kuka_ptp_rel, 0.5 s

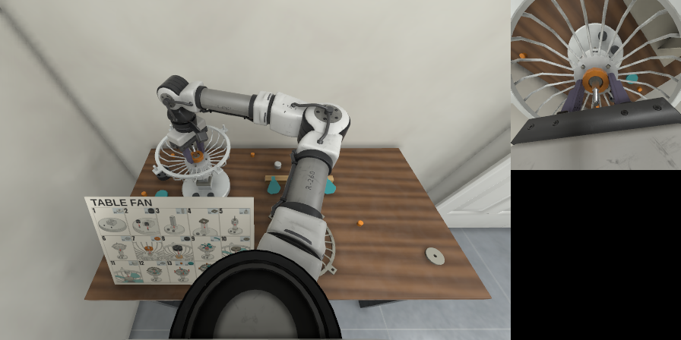R joints 28 94 -89 102 -85 90 -163, 704 199 203, 0 1 -100, -84 54 0, 44. Torso joints 673. Base. Head 0 52. Camera 246 0 698, 62 0 -78, 0 -100 0

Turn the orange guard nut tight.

PTP_REL {A1 -0.04, A2 0.79, A3 -0.85, A4 -0.21, A5 0.76, A6 -0.90, A7 51.51}
GRIP(34.1)
